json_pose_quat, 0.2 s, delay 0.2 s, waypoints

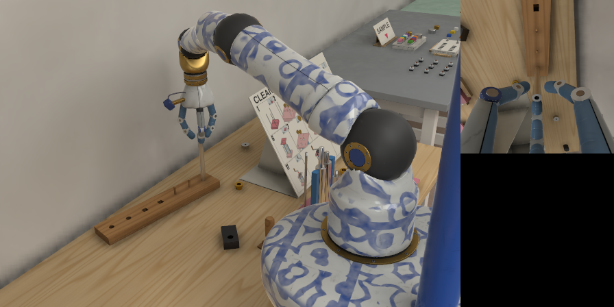R 578 -353 165, 0 2 -100, 60 -80 -2, 27, tips 0 -22 147, 19 11 146, -19 11 147. Base. Camera -45 716 785, 39 -78 -48, -90 -42 -5
{"arm": {"position": [0.578, -0.353, 0.165], "rotation": [0.009, -0.949, -0.314, -0.004], "gripper": 0.027, "thumb": [0.000, -0.022, 0.147], "index": [0.019, 0.011, 0.146], "middle": [-0.019, 0.011, 0.147]}, "base": [0.000, 0.000, 0.000]}

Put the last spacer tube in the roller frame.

{"arm": {"position": [0.578, -0.353, 0.137], "rotation": [0.008, -0.949, -0.315, -0.005]}}
